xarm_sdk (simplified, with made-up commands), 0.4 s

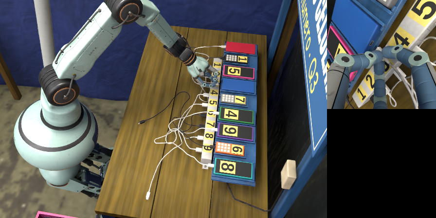R 586 103 82, 66 -25 -71, -68 23 -70, 4, tips 0 -6 143, 11 3 145, -12 3 145. Base. Camera 222 -912 1232, 8 61 -78, 99 -15 -1
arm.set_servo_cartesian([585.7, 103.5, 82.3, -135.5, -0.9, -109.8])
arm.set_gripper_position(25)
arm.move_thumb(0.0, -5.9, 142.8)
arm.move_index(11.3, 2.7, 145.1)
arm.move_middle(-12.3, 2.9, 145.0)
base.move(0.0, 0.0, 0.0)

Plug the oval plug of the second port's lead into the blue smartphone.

arm.set_servo_cartesian([587.1, 102.2, 83.7, -135.0, -0.8, -109.8])
arm.set_gripper_position(0)
arm.move_thumb(0.0, -5.0, 142.9)
arm.move_index(1.3, 1.1, 140.2)
arm.move_middle(-2.7, 1.4, 141.2)
